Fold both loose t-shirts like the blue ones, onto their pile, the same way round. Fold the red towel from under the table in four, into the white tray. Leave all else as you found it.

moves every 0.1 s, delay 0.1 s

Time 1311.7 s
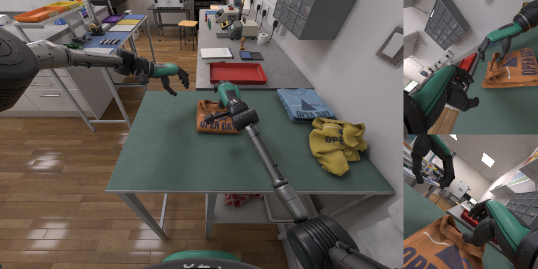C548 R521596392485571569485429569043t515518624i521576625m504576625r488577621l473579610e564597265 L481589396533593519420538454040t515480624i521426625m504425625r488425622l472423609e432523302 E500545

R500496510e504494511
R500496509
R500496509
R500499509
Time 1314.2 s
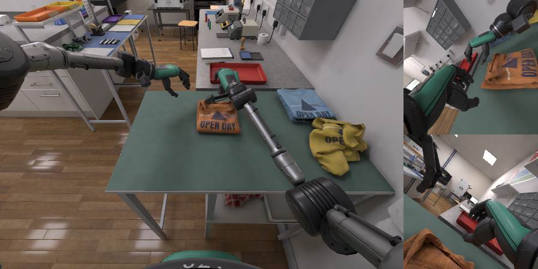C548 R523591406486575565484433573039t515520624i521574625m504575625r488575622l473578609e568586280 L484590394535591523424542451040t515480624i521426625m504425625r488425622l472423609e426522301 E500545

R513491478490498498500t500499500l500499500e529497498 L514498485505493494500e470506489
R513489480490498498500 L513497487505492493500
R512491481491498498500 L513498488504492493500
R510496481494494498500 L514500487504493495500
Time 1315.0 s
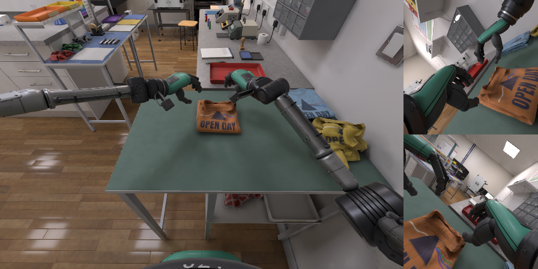C548 R532588389480585549467447579040t515519624i521574625m504575625r488575622l473577609e588583276 L496589384541582541442557442040t515480624i521426625m504425625r488425622l472423609e408537293 E500545

R508504483501489501500 L515501488504492497500
R504505485504493502500 L517503491504491496500
R500508487508497504500 L520506492504491496500
R499510488509499506500 L521508492504491497500
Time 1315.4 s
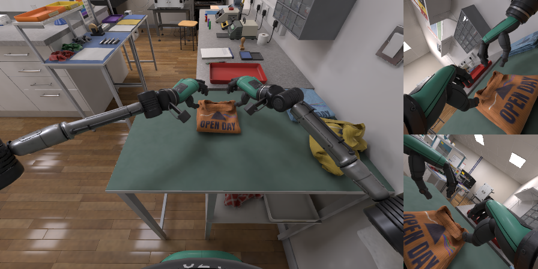C548 R534590382472582549458443571040t515519624i521574625m504575625r488575622l473577609e598581270 L503591380538578550452563439040t515480624i521426625m504425625r488425622l472423609e408558287 E500545

R499509489509500506500 L520507493504491497500
R499505493506500504500 L513504495
L504501498501498499500
hold
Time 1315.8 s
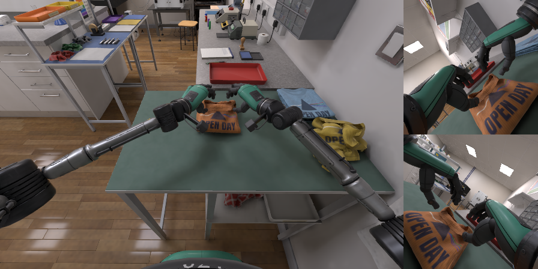C548 R533593378466574558463433564040t515519624i521574625m504575625r488575622l473577609e599585262 L509593377535575557460567437040t515480624i521426625m504425625r488425622l472423609e415573283 E500545

hold
hold
hold
R501500500
L500500499
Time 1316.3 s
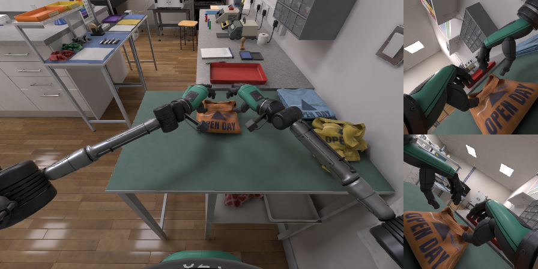C548 R533593378466574558463433564040t515519624i521574625m504575625r488575622l473577609e600585262 L509593377535574557460567437040t515480624i521426625m504425625r488425622l472423609e416574282 E500545

hold
L500500500
hold
hold
R500505501t500495500i500505500m500505500r500505500l500505500 L500505500t500505500i500495500m500495500r500495500l500495500
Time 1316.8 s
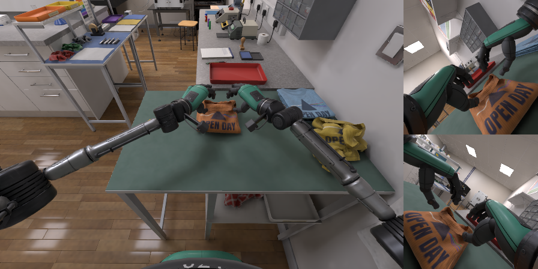C548 R534593379466574558463433564040t515519624i521574625m504575625r488575622l473577609e600585262 L509593377535574557460567437040t515480624i521426625m504425625r488425622l472423609e416574282 E500545

R499510502 L501510501
R499512503 L501512502
R499511503 L501511502t500502500
R499511503 L500511502
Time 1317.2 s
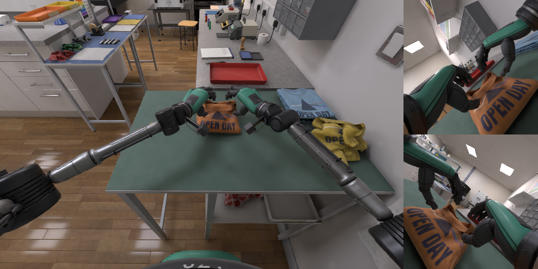C548 R533597380466574558463433564049t515515624i521579625m504579625r488580621l473581609e599585263 L510598378535574557460567437049t515485624i521421625m504421625r488421622l472419609e417576281 E500545

R498510503 L500510502
R498506506 L501506506
R498502509 L503502509
R498500511 L503500511
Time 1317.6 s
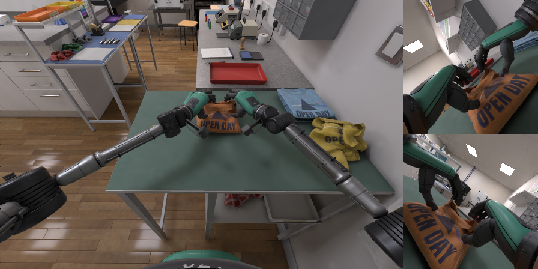C548 R532601383466574558463433564050t515514624i521579625m504580625r488580621l473581609e598584265 L510601381535574557460567437050t515485625i521421625m504420625r488421622l472419609e420577282 E500545

R498500511 L502500511
R498500510 L503500511
R498500510 L503500510
R498500511 L502500510
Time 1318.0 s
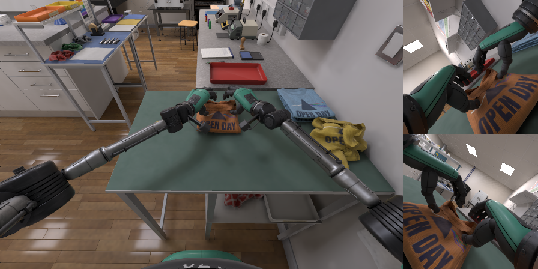C548 R532601387466574558463433564050t515514624i521579625m504580625r488580621l473581609e597583269 L511602385535574557460567437050t515485625i521421625m504420625r488421622l472419609e423577284 E500545

R498500510 L502500510
R499500506 L501500506
L501499502
L500499500
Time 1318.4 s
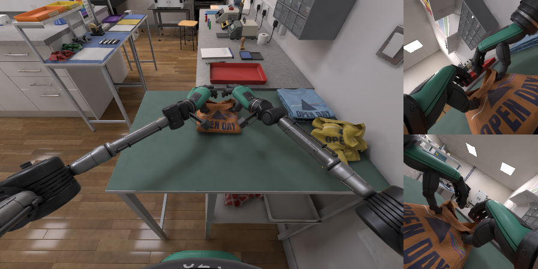C548 R531601390466574558463433564050t515514624i521579625m504580625r488580621l473581609e595581272 L512602388535574557460567437050t515485625i521421625m504420625r488421622l472419609e426576286 E500545

hold
hold
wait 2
L499500501
hold
